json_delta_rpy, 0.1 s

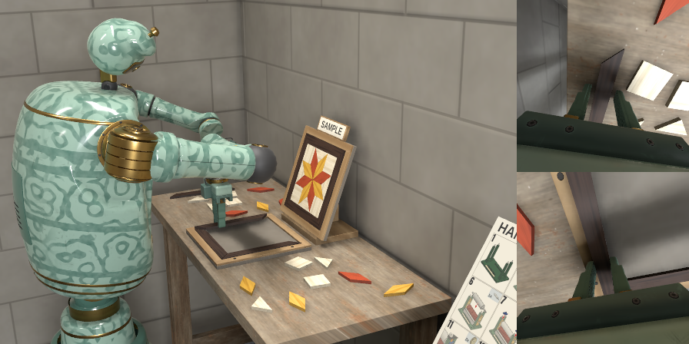R 378 99 833, 0 0 -100, 0 -100 0, 24. L 478 440 817, 1 0 -100, -6 -100 0, 38. Base. Camera -174 -1552 1512, 36 88 -30, 92 -39 -3

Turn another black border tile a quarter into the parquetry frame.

{"right": {"position": {"x": 0.2, "y": -0.6, "z": -1.1}, "grip": 0.00}}
